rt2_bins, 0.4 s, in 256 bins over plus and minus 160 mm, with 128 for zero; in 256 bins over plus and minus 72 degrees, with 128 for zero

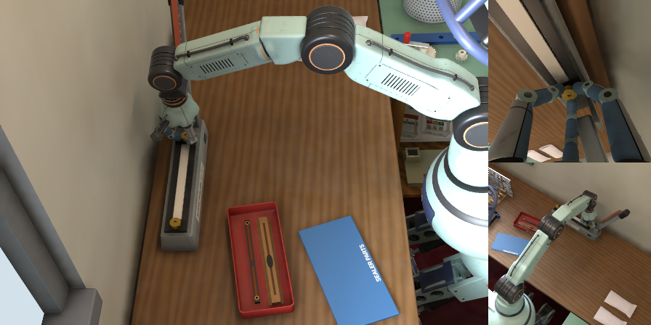R 621 -54 88, 0 -14 -99, 58 -80 12, 18, tips 0 -18 146, 16 5 146, -12 12 146. Base. Camera 287 1017 1317, 12 -62 -77, -99 -9 -8

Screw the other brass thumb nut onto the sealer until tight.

0 127 128 128 130 121 78 252 128 131 127 122 128 125 130 122 125 128 128 128
